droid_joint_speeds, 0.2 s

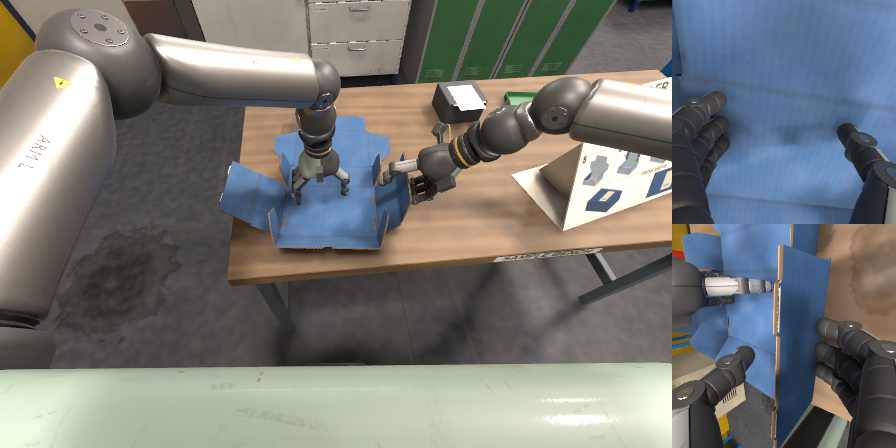R joints 95 58 -108 110 -40 14 -127, 534 -140 108, 15 61 -77, 10 -79 -61, 54, tips 0 -36 145, 23 36 147, 0 36 147, -23 35 147. L joints 97 4 -121 71 -63 16 -108, 590 31 19, 1 0 -100, 6 -100 0, 100, tips 0 60 145, 23 -58 147, 0 -58 146, -23 -59 146. Torso joints 698. Base. Head -1 58. Camera 118 -3 610, 54 0 -84, -1 -100 0

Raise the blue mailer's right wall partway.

[0.02, -0.25, 0.14, 0.08, -0.05, -0.15, 0.31, 0.57, 0.000, 0.000, 0.000, 0.000, 0.000, 0.000, 0.000, 0.000, 0.000, 0.000, 0.000, 0.000, 0.00, 0.00, 0.00, 0.00, 0.00, 0.00, 0.00, 0.19, 0.000, 0.000, 0.000, 0.000, 0.000, 0.000, 0.000, -0.002, 0.005, 0.000, 0.005, 0.000, 0.000, 0.000, 0.000, 0.00, 0.00, 0.00]
